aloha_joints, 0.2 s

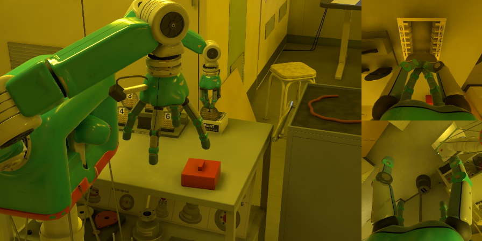R joints 123 73 -86 86 -57 111 132, 418 -311 1355, 0 0 -100, -1 100 0, 126, tips 0 -73 123, 72 0 123, 0 72 123, -72 0 123. L joints 67 109 -102 84 -64 59 19, 287 688 987, 0 -2 -100, 77 64 -1, 0, tips 0 7 123, 7 0 123, 0 -7 123, -7 0 123. Torso joints 530. Base. Camera 664 -1104 1777, -24 87 -42, 97 26 -1
[1.165, 1.897, -1.782, 1.468, -1.111, 1.036, 0.337, 0.00, 0.000, 0.007, 0.123, 0.007, 0.000, 0.123, 0.000, -0.007, 0.123, -0.007, 0.000, 0.123, 2.140, 1.275, -1.495, 1.500, -0.997, 1.932, 2.307, 1.00, 0.000, -0.073, 0.123, 0.072, 0.000, 0.123, 0.000, 0.072, 0.123, -0.072, 0.000, 0.123, 0.530, 0.000, 0.000, 0.000]

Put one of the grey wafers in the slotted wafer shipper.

[1.130, 1.866, -1.799, 1.454, -1.095, 0.982, 0.329, 0.00, 0.000, -0.001, 0.118, -0.005, 0.001, 0.116, 0.000, 0.006, 0.116, 0.006, 0.001, 0.116, 2.140, 1.275, -1.495, 1.499, -0.997, 1.932, 2.307, 1.00, 0.000, -0.073, 0.123, 0.072, 0.000, 0.123, 0.000, 0.072, 0.123, -0.072, 0.000, 0.123, 0.530, 0.000, 0.000, 0.000]
